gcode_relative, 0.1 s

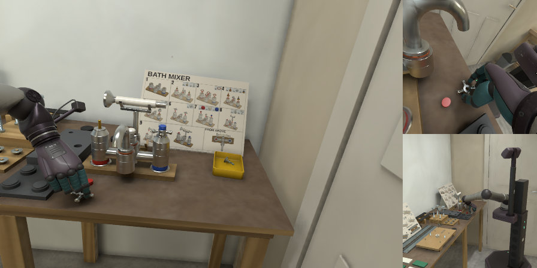R 446 107 27, 21 -15 -97, -46 -89 4, 21, tips 15 22 124, 15 71 126, 6 43 73, -10 41 64, -22 40 57. Base. Camera 35 -284 407, 90 23 -36, 29 -95 12

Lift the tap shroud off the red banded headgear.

G91 G1 X0.0 Y0.0 Z0.0 A0.0 B0.0 C0.0 S20.1
M100 (thumb) 0.0 1.0 0.0
M100 (ring) 0.0 0.5 1.3
M100 (little) -0.3 0.2 1.2
